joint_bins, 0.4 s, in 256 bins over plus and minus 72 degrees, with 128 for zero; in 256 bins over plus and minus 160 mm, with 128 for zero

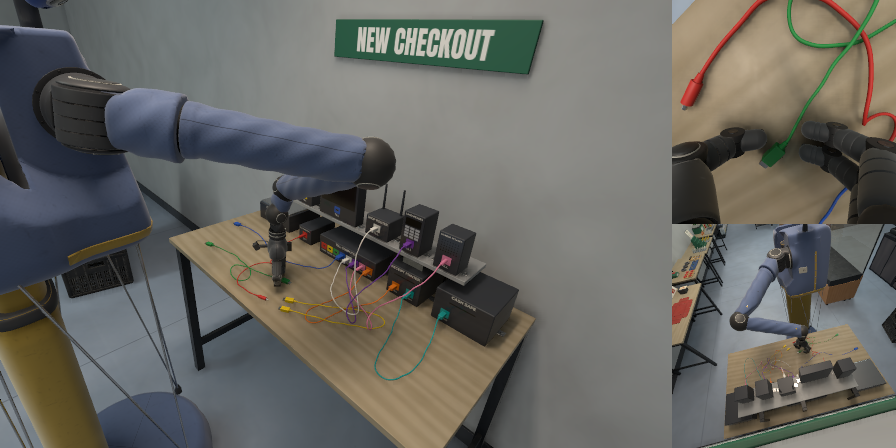R joints 81 41 -117 119 -63 -22 117, 546 -202 8, 0 0 -100, 68 74 0, 38, tips 0 -32 160, 15 29 160, -15 29 160. Torso joints 835. Base. Camera -145 -1050 787, 68 58 -45, 67 -74 6

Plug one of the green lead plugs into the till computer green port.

131 131 129 130 127 130 135 68 128 128 128 128 128 128 128 128 128 128 128 128 128
